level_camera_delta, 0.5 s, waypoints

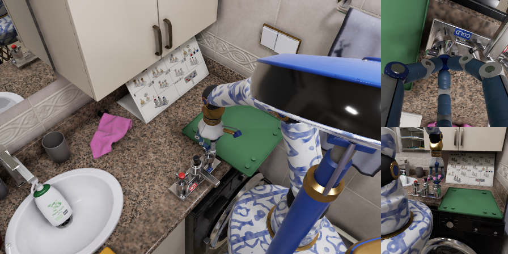R 80 958 700, 0 100 0, -79 0 -62, 9, tips 0 -12 144, 11 6 145, -11 6 144. Base. Camera 1071, 1 77 64, 100 -1 0

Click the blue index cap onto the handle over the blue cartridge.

R501491500500500500519t500488502i509505502m491505502
